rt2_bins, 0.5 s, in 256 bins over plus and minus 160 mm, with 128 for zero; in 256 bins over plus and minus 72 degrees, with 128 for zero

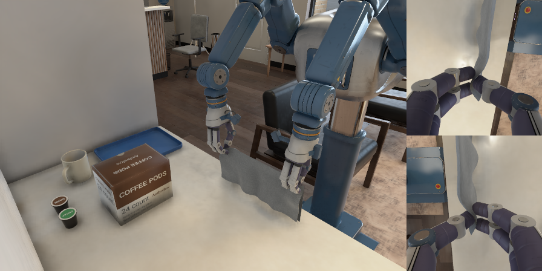R 622 -95 130, -6 15 -99, 100 3 -6, 0, tips 0 -7 143, 12 5 145, -12 7 145. L 619 153 132, 2 -2 -100, -100 -3 -2, 0, tips 0 6 143, 12 -7 145, -12 -6 145. Camera 1153 421 595, -57 -66 -49, -75 66 -3

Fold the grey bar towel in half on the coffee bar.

0 101 125 153 133 130 126 255 128 128 128 128 128 129 128 128 128 102 125 152 126 130 125 255 128 128 128 128 129 127 128 128 128
